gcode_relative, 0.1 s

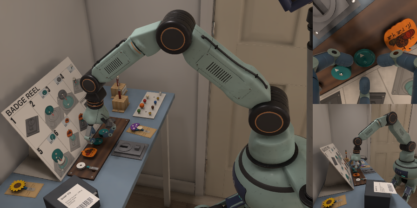R 532 -187 798, 10 -3 -99, 99 9 9, 42, tips 0 -29 133, 25 15 132, -25 14 132. Camera 344 822 1578, -4 -84 -54, -100 7 -4

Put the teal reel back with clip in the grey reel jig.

G91 G1 X0.0 Y-0.1 Z-5.6 A0.4 B1.5 C0.0 S42.1
